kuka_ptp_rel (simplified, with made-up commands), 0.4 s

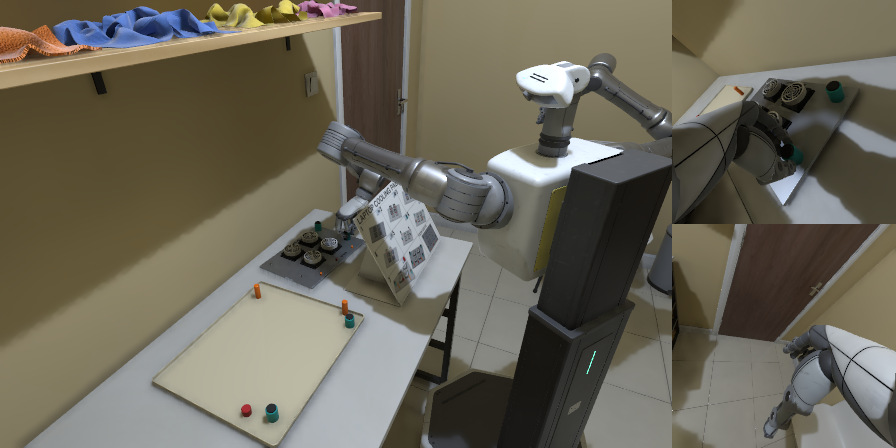R joints -15 84 51 128 90 -91 31, 426 -523 362, 0 0 -100, 100 0 0, 104, tips 9 -10 133, 25 112 135, 7 113 135, -11 113 131. L joints 93 41 -114 80 -93 85 -32, 619 250 39, -1 0 -100, 5 -100 0, 17, tips 16 -33 134, 25 -70 136, 6 -62 133, -11 -47 60. Torso joints 670. Base. Camera -539 856 819, 78 -38 -49, -46 -89 -5

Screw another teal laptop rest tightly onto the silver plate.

R: PTP_REL {A1 -0.03, A2 -0.10, A3 0.15, A4 0.04, A5 0.02, A6 -0.10, A7 -0.04}
L: PTP_REL {A1 0.13, A2 0.03, A3 0.02, A4 0.04, A5 0.17, A6 0.27, A7 -0.05}
L: GRIP(23.0)
L: SET_thumb({thumb_x -0.5, thumb_y 6.5, thumb_z 0.8})
L: SET_index({index_x 0.1, index_y -5.9, index_z 0.7})
L: SET_middle({middle_x -0.3, middle_y -5.1, middle_z 0.3})
